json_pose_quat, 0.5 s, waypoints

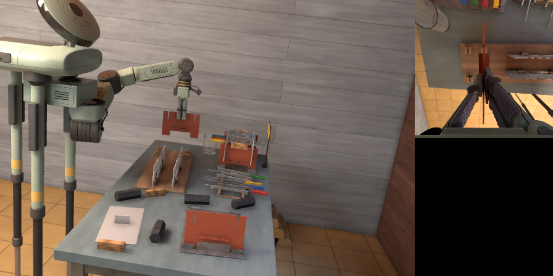R 521 454 222, 1 0 -100, 7 -100 0, 3. Base. Camera 815 -1494 659, -8 96 -26, 99 11 11
{"arm": {"position": [0.521, 0.454, 0.222], "rotation": [0.001, 0.999, 0.035, 0.005], "gripper": 0.003}, "base": [0.000, 0.000, 0.000]}

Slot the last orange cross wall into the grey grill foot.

{"arm": {"position": [0.601, 0.264, 0.229], "rotation": [0.012, 0.999, 0.035, 0.012], "gripper": 0.000}}
